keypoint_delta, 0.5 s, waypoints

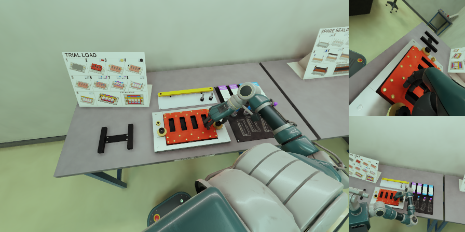R 200 601 346, 0 100 0, -97 0 -23, 65, tips 9 2 123, 23 82 125, 6 82 125, -9 40 66, -21 39 60. Base. Head -30 56. Camera 1541, 0 83 56, 100 0 0

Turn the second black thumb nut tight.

R479500496490499497509499502t509511501i500500500m500500500r500499500l500499500 B500500500 E501499
